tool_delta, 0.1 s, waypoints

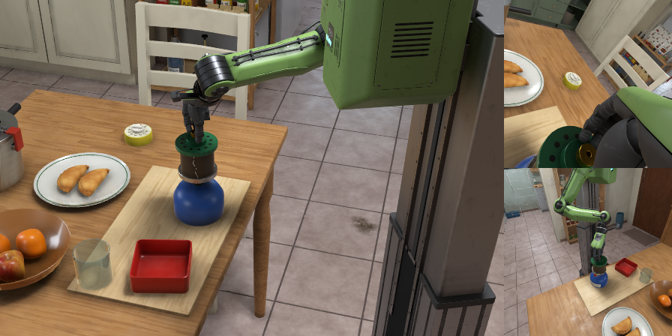R -120 840 1377, -1 100 1, -32 -1 95, 32, tips 15 23 124, 24 70 125, 6 70 125, -10 40 66. Base. Camera 1086, 1 56 83, 100 -1 0

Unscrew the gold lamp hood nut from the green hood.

R499503499501502550499t500500500i500501500m500500500r500500500 B500500500
